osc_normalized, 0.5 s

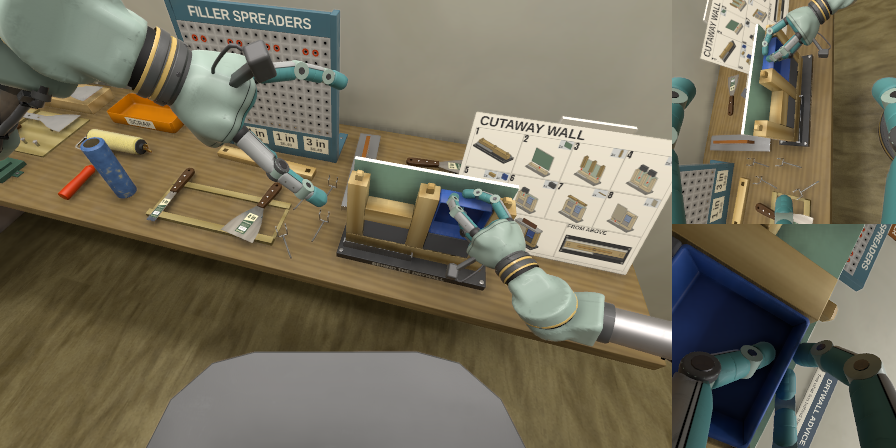R 528 -245 222, 95 31 -4, 3 4 100, 16, tips 0 -17 146, 14 9 146, -12 8 146. L 423 38 440, 22 -71 -67, -97 -20 -10, 142, tips 0 82 147, 71 -41 147, -71 -41 147. Base. Head 0 52. Camera 101 -1 690, 62 0 -78, 0 -100 0

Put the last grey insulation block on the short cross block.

[-0.111, -0.034, 0.002, 0.000, 0.000, 0.000, 0.67, 0.000, 0.000, 0.000, -0.009, -0.005, 0.001, 0.008, -0.002, -0.001, 0.002, 0.000, -0.001, 0.000, 0.000, 0.000, -1.00, 0.000, 0.000, 0.000, 0.000, 0.000, 0.000, 0.000, 0.000, 0.000, 0.000, 0.000, 0.000, 0.000, 0.000]
